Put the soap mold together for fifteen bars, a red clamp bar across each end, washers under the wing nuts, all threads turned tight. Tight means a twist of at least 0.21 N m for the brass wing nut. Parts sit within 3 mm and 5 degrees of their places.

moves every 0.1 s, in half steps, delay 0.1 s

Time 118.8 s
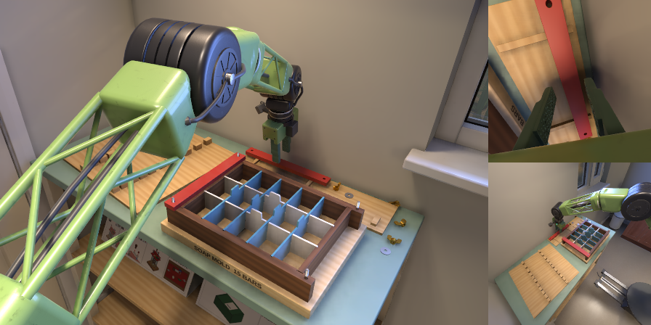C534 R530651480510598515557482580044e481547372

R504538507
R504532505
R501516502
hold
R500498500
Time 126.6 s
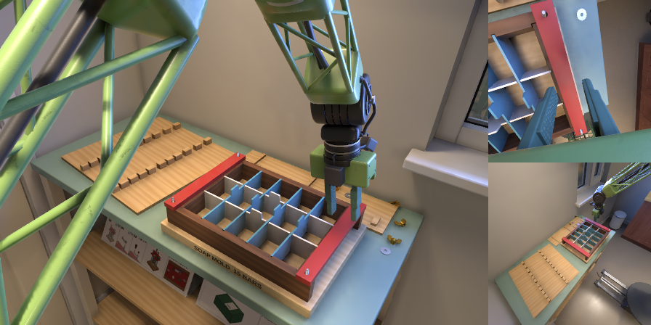C534 R556629391516598489579480441038e496493326

B520494451
R504500499 B521495451
B516496463
B508498482
hold
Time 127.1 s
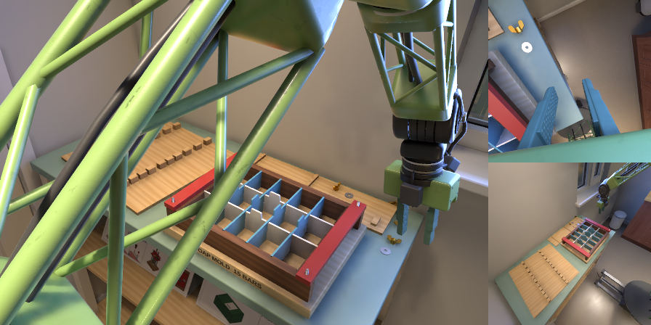C534 R588629375513598486569481430038e517493321

hold
hold
hold
hold
hold
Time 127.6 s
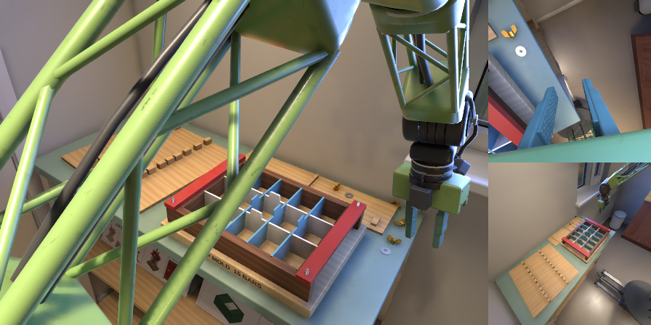C534 R587629375514598486569481430038e516493321

R497518522503494503500
R494538546505486509493
R494558570507480515500
R495564580511478515500
R493570580513476515500
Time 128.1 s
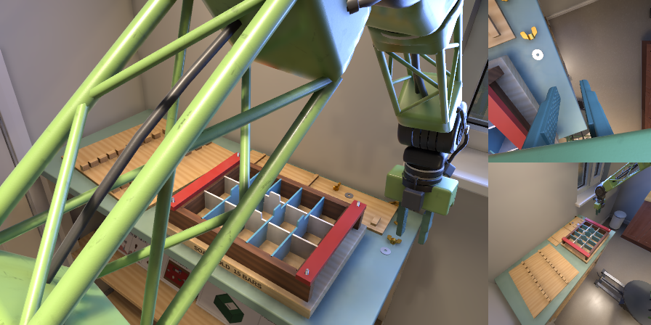C534 R586640388506600493579491439031e521503329

R491570575511478513500
R492558553508484510500
R495542529506490504500
R499520511
hold
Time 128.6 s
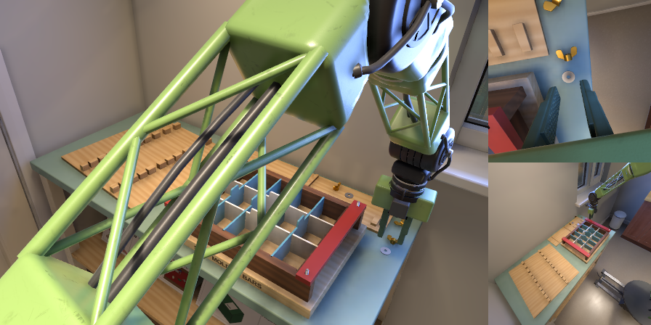C534 R585653400500600499586500449031e525514336

hold
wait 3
R499500498
hold
hold
hold
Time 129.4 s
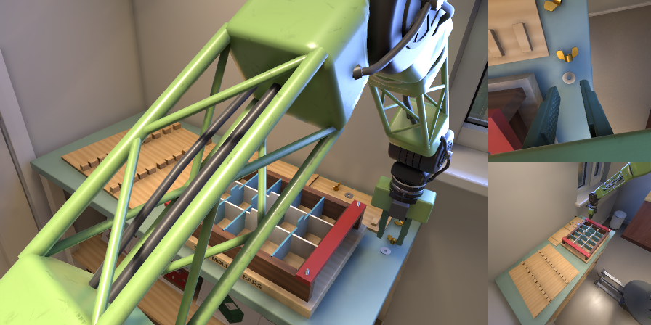C534 R585653400500600499586500449031e525514336

R500516500500496500500
R501532502500490500500
R501542502500490500500
R500540500500492500500
R500530500
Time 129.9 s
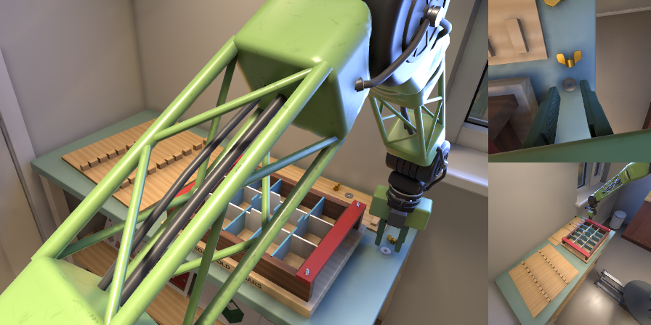C534 R585660400500600499589500455031e527519338

R500522500
hold
R500504500
R500504500500500500486
hold
hold
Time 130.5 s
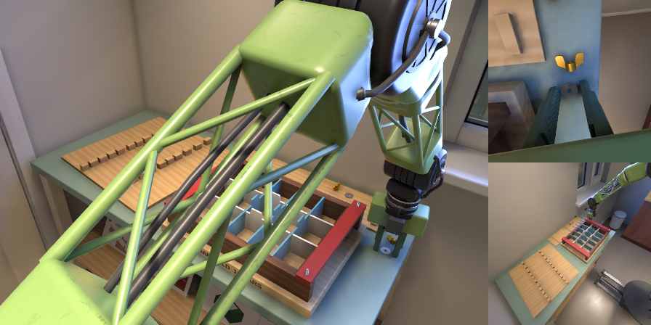C534 R585663400500600500589500455028e528520339

hold
hold
hold
R500500500500500500493
R500500500500500500504
hold
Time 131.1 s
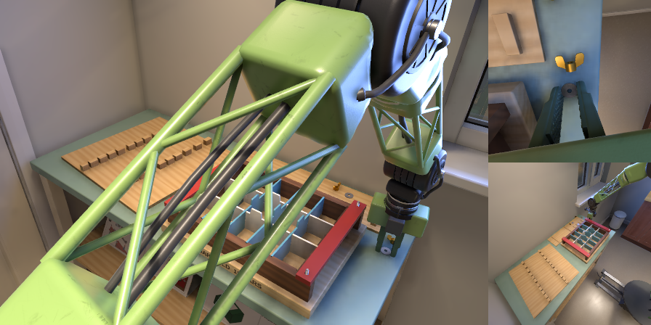C534 R585663400500600500589500455021e528521339

hold
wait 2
R498476501
R497450503
R490422509
R481410519
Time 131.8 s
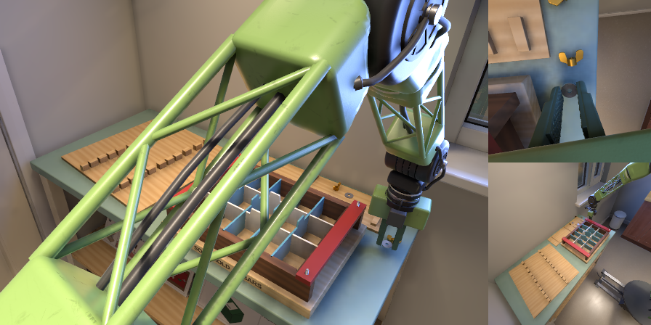C534 R584654401500600500589500455021e525515337

R466408530
R454416540498500501500
R446434547
R446448547
R459476537
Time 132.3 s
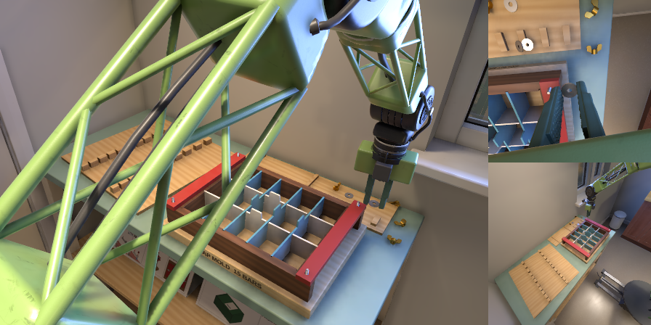C534 R572634411500600499589500455021e513505338

R475502521499500503500
R490510508
R497504503
hold
hold
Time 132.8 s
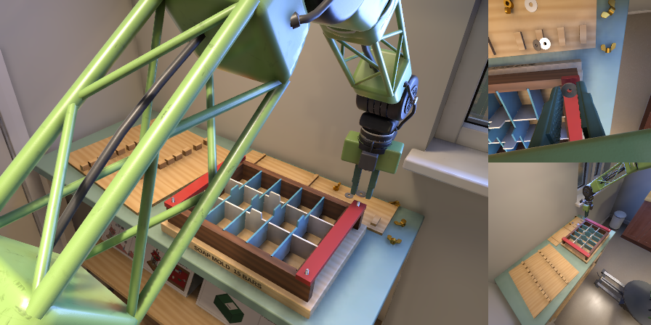C534 R569634414499600498589500455021e511505340

hold
hold
R495508491499500498500
R491514484
R492514488
R499510496
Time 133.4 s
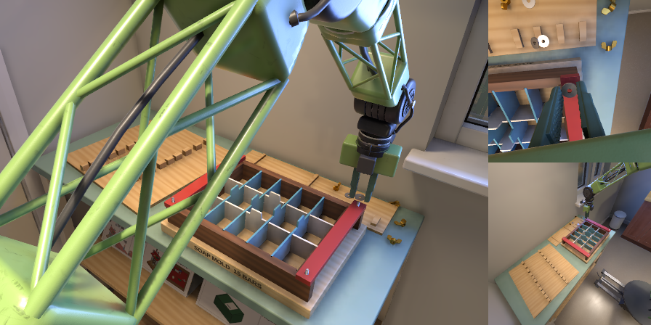C534 R567636412500600498589499455021e511505339

R503510501
R503508503
R503508501
R500508500
R499506498
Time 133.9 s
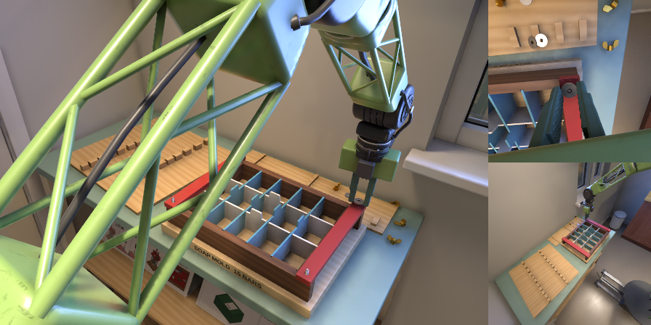C534 R568638413500600498589499455021e511506340

hold
hold
hold
R499504498
R496508495500500500510
R497506497500500500506
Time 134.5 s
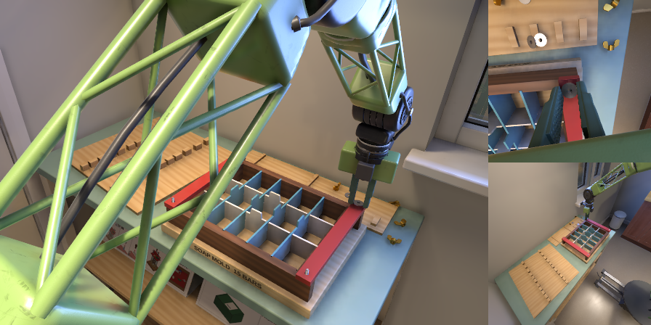C534 R567639412500600498589499455021e511506340

R499502498
hold
R500498500
R501484502
R503472508501502497504
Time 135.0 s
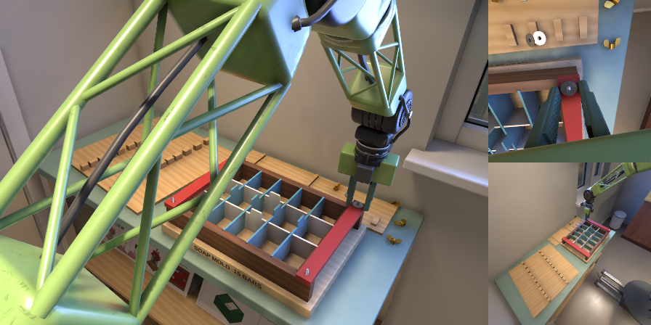C534 R567639412500600498589499455027e511506340

R504478526505506496500
R508496550508510493500
R516518573513514489500
R518528587517516488500
R518536593519516487500
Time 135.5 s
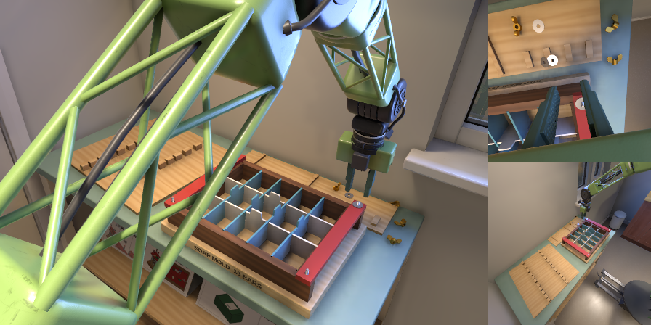C534 R570639426507600507584498446031e510510345

R519536595519516487500
R519538589517516488500
R517538577516514491500
R512534555513510494500
R508528531507506496500
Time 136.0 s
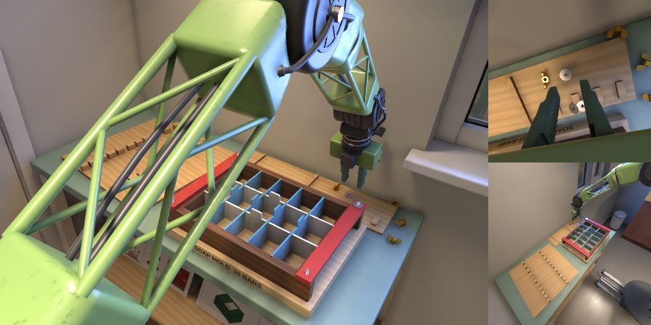C534 R574649447517597519577499436031e510523355

R504514513
R501506504502500499500
hold
hold
R506520504
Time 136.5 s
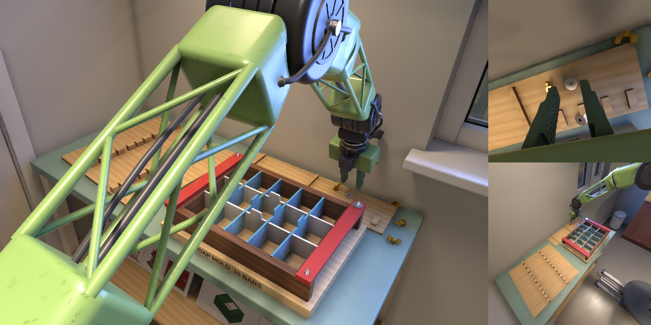C534 R575650449518596520576499435031e510525356

R509536510502500499500
R509542510
R506528504
R503522503
R501520502
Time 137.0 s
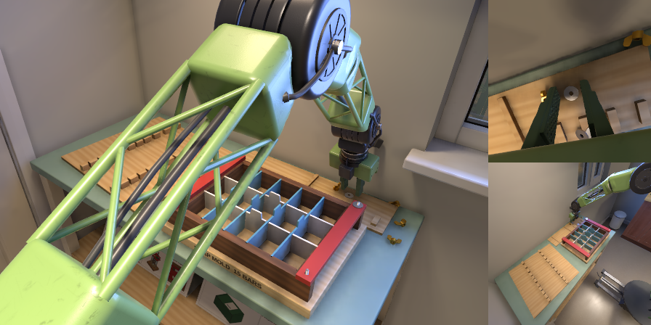C534 R577659450518596521576499435031e513532359

R501510502
hold
R500502500500500500486
R500502500
hold
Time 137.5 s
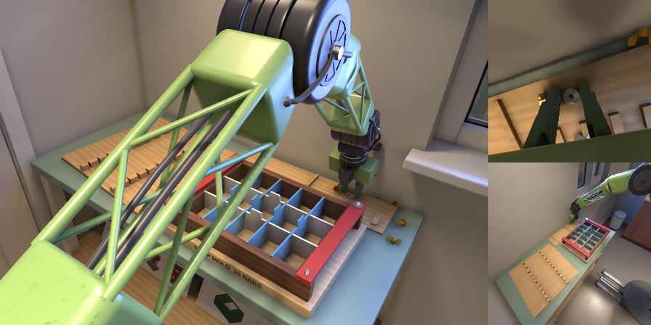C534 R577660451518596521576500435021e513533359

R500500500500500500494
hold
hold
R489480499
R474460498
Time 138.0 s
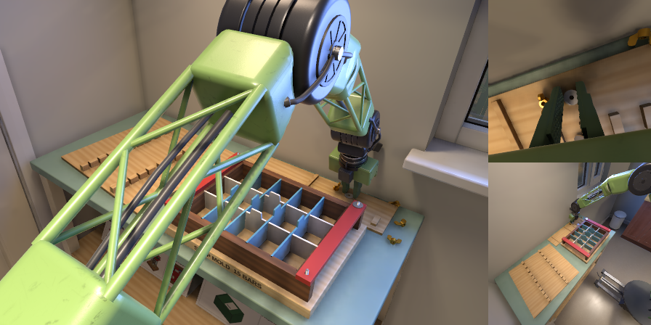C534 R576659451518596521576500435020e512531359

R442450504
R416460513
R398464521
R396464522
R396466522501500502500
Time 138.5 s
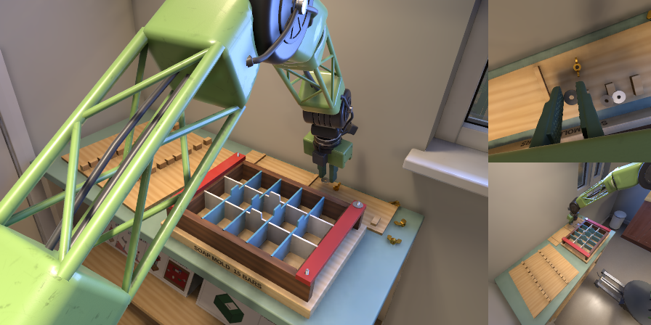C534 R555648454519596521576499435020e498519359

R396468522
R396466522
R394468523
R396468524
R396468522
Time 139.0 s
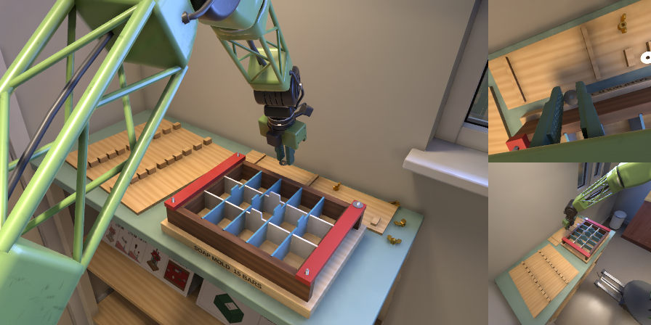C534 R527639460518596522576500435020e480509361

R396468522
R402468522
R422482518
R447494511
R474500504
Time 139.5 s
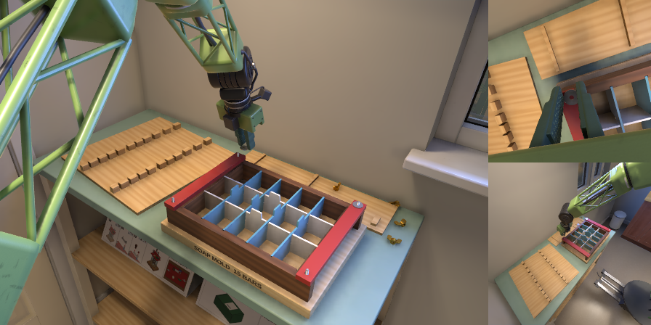C534 R504633465518596521576500435020e466504362

R490500501501500502500
hold
hold
R497506499
R494512496
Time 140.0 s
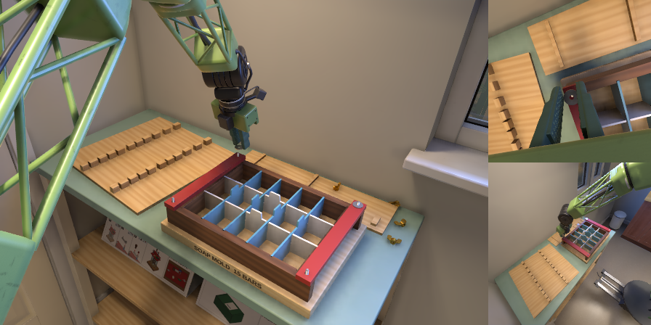C534 R502634465517596522576501435020e465504362

R494514496
R497510499
R503510501
R505510503
R505508503
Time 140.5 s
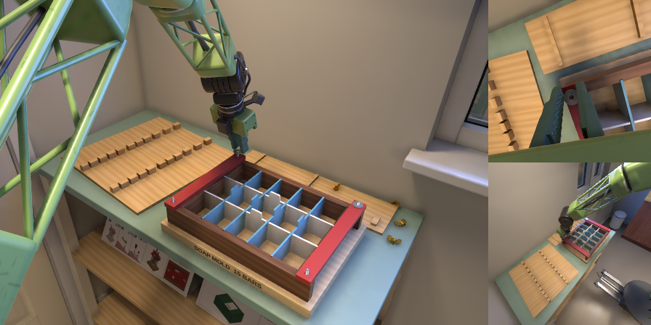C534 R502637465517596522576501435020e466506363

R500506500
hold
R500504500
hold
hold
R497506499
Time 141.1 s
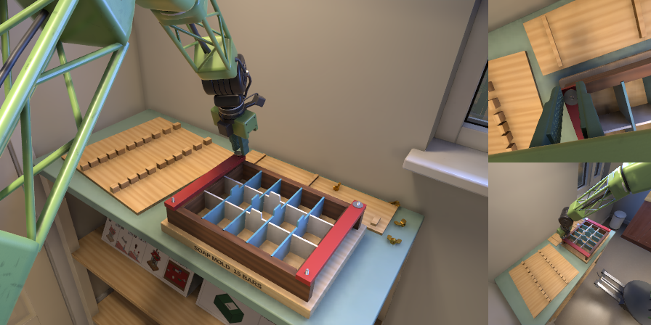C534 R502638465517596522576501435020e466506363

R497512497500500500510
R497510499500500500507
hold
hold
R502498499
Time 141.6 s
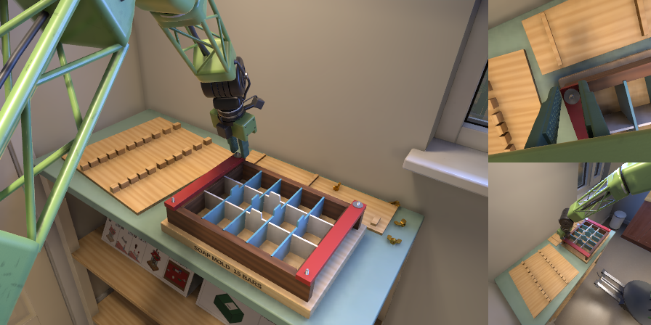C534 R502639464517596522576501435027e466506364

R504484499500502500500
R509470495500506500504
R529474486497518499500
R553492476493530498500
R575510467491542499500
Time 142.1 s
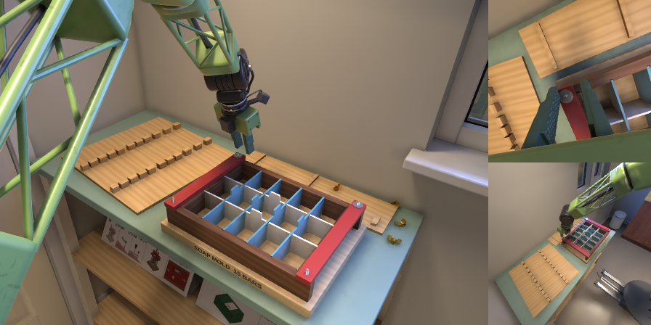C534 R508635461520596517567499426031e468505362

R589518458491552497500
R597524455489556493500
R595524456491554490500
R595522456494554487500
R594522454496554487500
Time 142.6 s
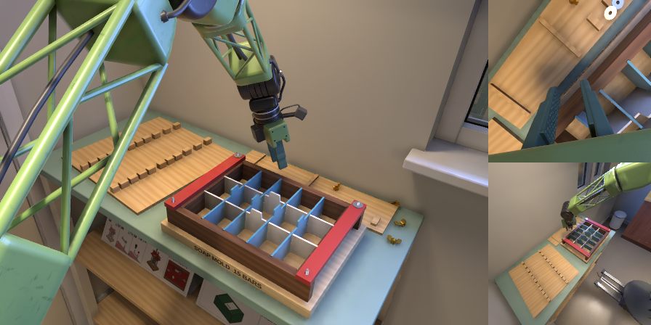C534 R533640450530595497523490403031e479513364

R595524456495554485500
R595522456494552483500
R589522458496548480500
R578524463498542482500
R558524472499528485500
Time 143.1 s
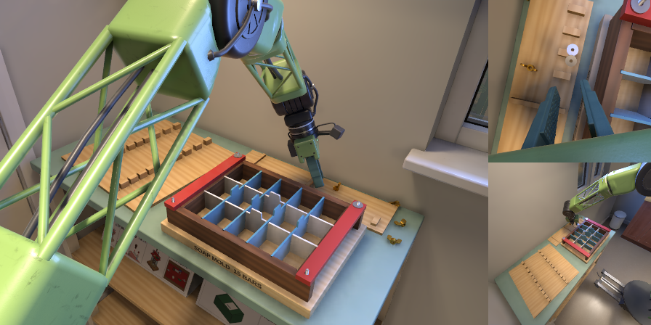C534 R557646439538590478476487404031e492524366

R536524482499516492500
R515514493
R506504498
hold
hold
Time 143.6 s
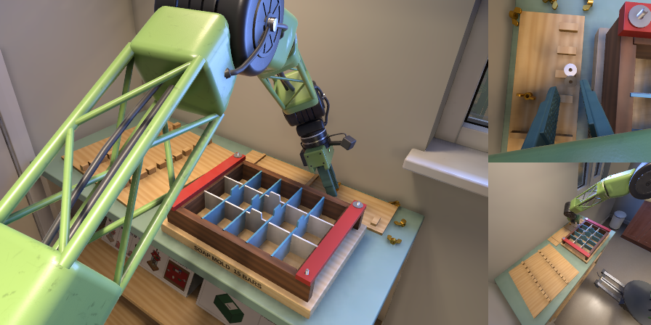C534 R562649436540588475469487406031e494528367

R498506501510512505500
R497512499518526511500
R499516498525534517500
R498522501526538521500
R499526498520532516500
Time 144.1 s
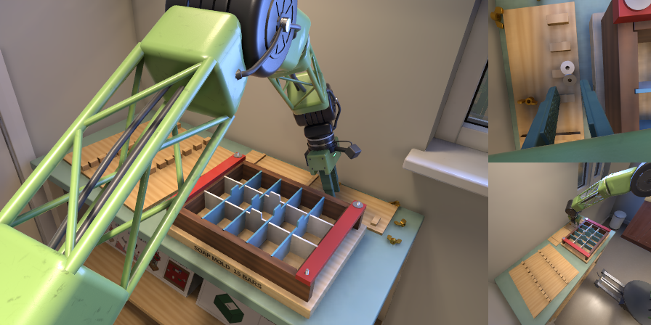C534 R561653436525595483449498414031e500527364

R503532497514520510500
R501534497508510506500
R505530496503504503486
R504520499
R502508499
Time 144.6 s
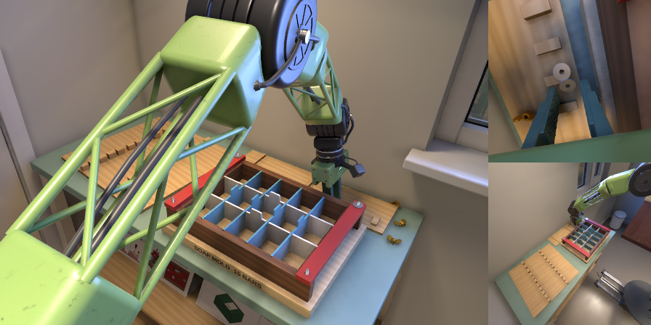C534 R562660435518598487440500420024e504530363

hold
hold
hold
R500500500500500500493
R500500500500500500504
hold
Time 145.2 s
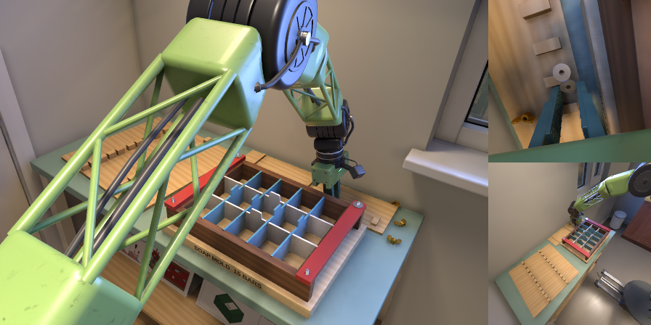C534 R562660435518598487440500420021e504530363

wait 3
R502474499
R501444496
R497416484501498504500
R492408469503496509500
R487422441508494516500
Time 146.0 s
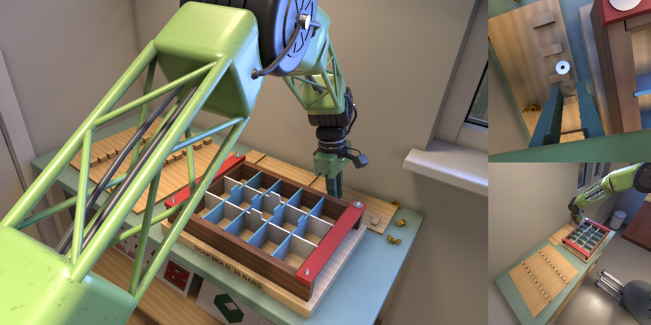C534 R562648433516598488441500419021e502519357

R479446418512490523500
R472470404513490525500
R464482398511492522500
R459488396511492520500
R455488397508492518500
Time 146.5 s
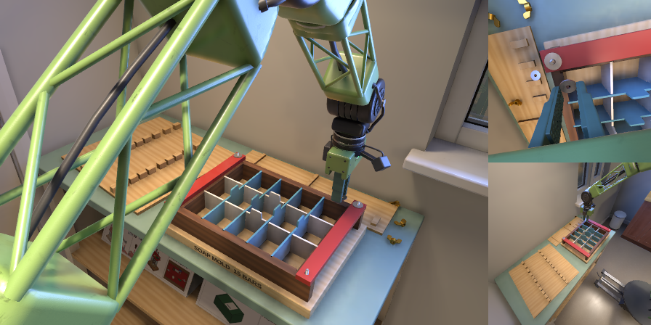C534 R555637410499600499448498415021e504497337

R453490397508494516500
R451490398507494515500
R451490398506494513500
R451492398506496513500
R450492401506496513500
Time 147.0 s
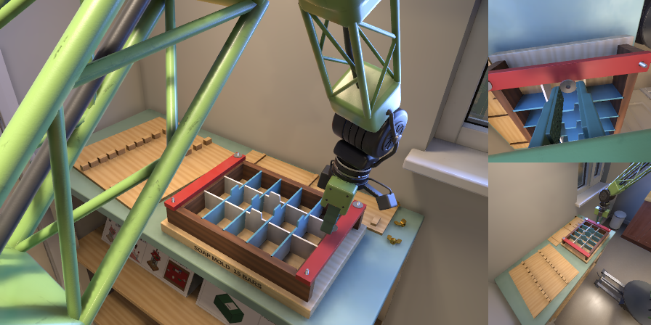C534 R542634383486599506453499411021e503482320

R453492404508494512500
R463500426505496509500
R475506449503498508500
R488506477
hold
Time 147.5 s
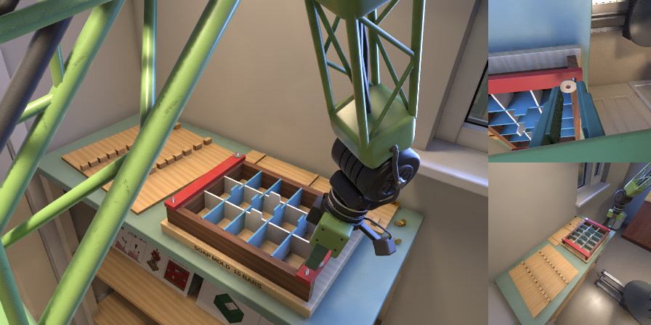C534 R533633363478597511456500410021e503476310

hold
hold
R487510506
R477516514501500502500
R483516512
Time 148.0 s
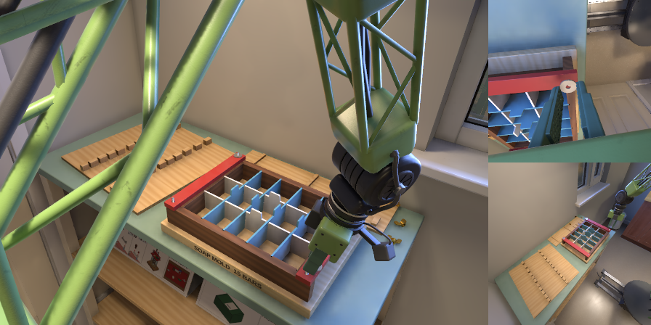C534 R531635364477597511456500410021e502477312

R495512504
R499510498
R501510497
R501508497
R500508500
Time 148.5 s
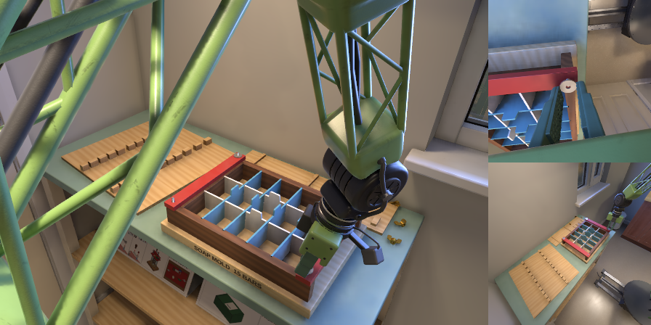C534 R530638365477597511456500410021e503479313

hold
hold
hold
R502504499
R501508497500500500510
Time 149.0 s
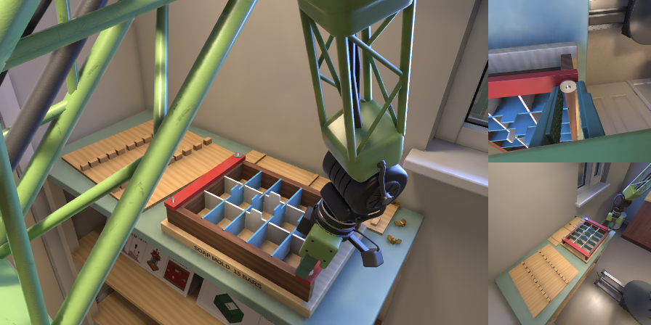C534 R530639365477597511456499410021e504479314

R501506497500500500506
hold
hold
R501502502
R501484504
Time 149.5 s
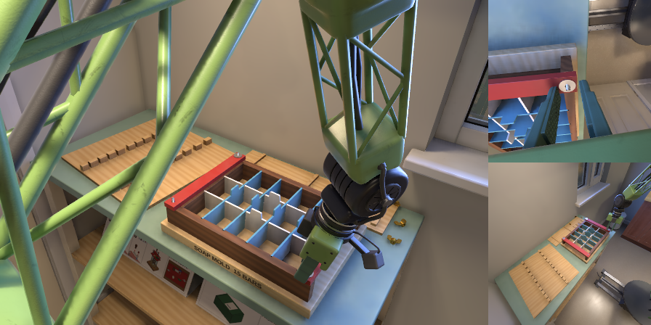C534 R530639365477597511456500410027e504479314

R505466509500500500504
R520466534499500496500
R540480563496502493500
R552496586494502489500
R556504593496502487500
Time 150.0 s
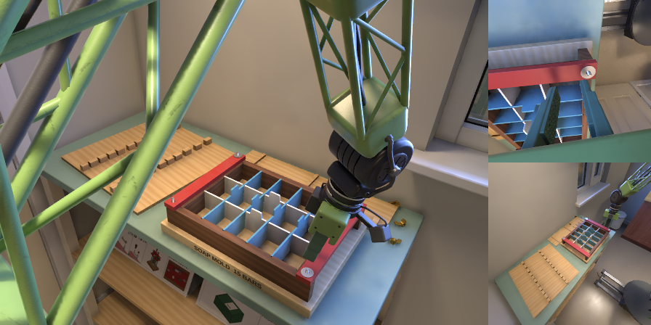C534 R537633376481598509455499410031e502480317

R557506597496502487500
R560508598496502487500
R558508599495504485500
R558508599495504485500
R556508599494504483500
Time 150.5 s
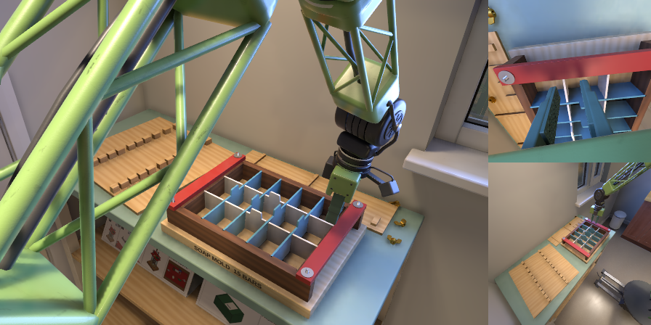C534 R553635402493600504453500412031e505494332

R556510599494504481500
R552514601492504475500
R549520596491504473500
R542544577492504477500
R536566551494504483500
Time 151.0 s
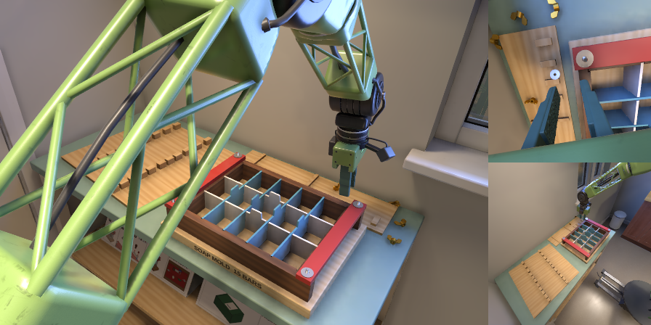C534 R566640427513599496450503413031e505512350

R525564525498502488500
R511544509
R504518499
hold
hold
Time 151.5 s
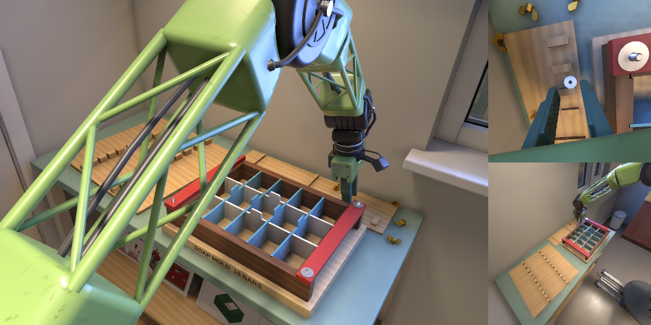C534 R570650430518598495449504414031e507520355

R498500501
hold
hold
R500504500501510510500
R500512500504518518500
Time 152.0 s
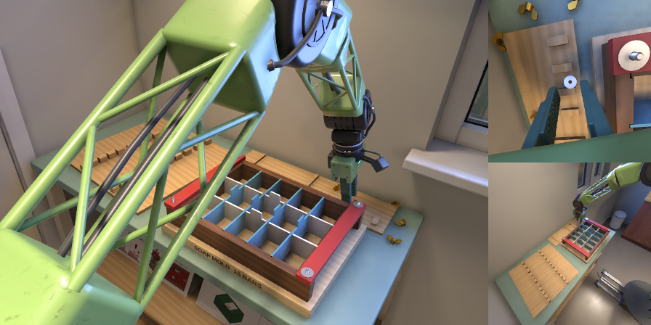C534 R569650430515599495447504415031e508521355

R504520501504526524500
R503522501502528527500
R502530499502520520500
R497534499502510512500
R497528499
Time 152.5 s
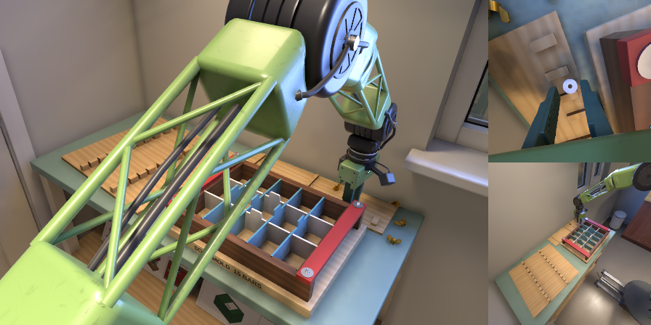C534 R569657431496600496432494427031e516529355

R500526500501502502486
R500516500
hold
hold
hold
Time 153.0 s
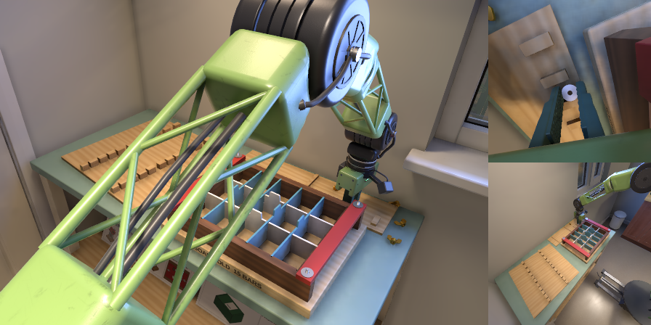C534 R569661430495600496432494427021e517532356

hold
R498480501500500500495
R493464504
R471464522499504498500
R447480543499506498500
R427494558499506498500
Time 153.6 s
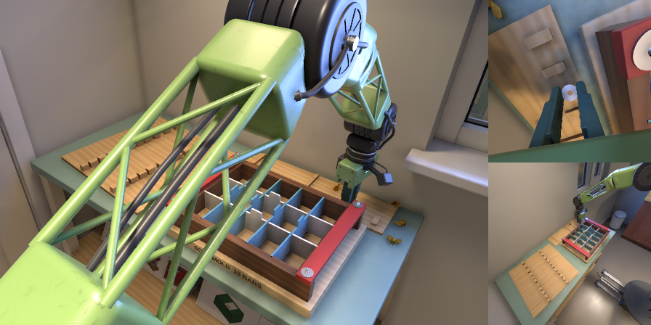C534 R565655434496600496430494428021e512528357

R418500563501508496500
R414508566501510496500
R414508564501510497500
R421508560501508497500
R428508556501506497500
